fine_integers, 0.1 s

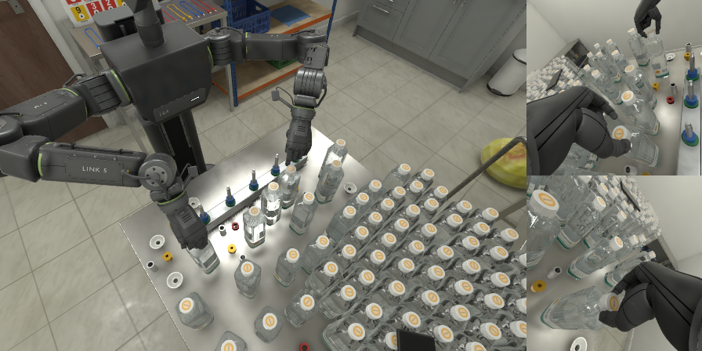R 558 -210 209, 1 -17 -98, 100 9 -1, 13, tips 13 21 105, 13 57 105, 6 36 56, -8 34 51, -18 33 46. L 524 121 249, -10 -10 -99, -75 67 0, 21, tips 13 -16 105, 13 -63 106, 5 -36 62, -8 -34 55, -18 -33 50. Base. Camera 831 -242 823, -43 38 -82, 64 77 3
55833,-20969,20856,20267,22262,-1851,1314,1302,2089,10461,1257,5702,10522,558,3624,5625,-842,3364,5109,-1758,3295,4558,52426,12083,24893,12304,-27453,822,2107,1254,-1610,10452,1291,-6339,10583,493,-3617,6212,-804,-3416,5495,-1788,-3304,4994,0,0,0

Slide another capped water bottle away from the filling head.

57039,-22590,21282,20261,22253,-1840,18,1610,5283,9142,1770,2562,9125,558,3624,5325,-842,3364,4909,-1758,3395,4358,52419,12086,24888,12304,-27452,816,2129,1239,-1623,10452,1287,-6320,10580,481,-3628,6184,-804,-3420,5420,-1740,-3309,4949,2,-15,-2
